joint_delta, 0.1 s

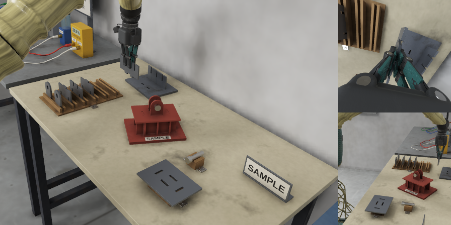R joints 122 13 28 78 -37 -56 -35, 889 -144 124, -1 0 -100, 90 -44 -1, 6. Torso joints 665. Base. Camera -286 -851 708, 79 34 -51, 44 -90 8

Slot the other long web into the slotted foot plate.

R472507492447500487474494 B500500500
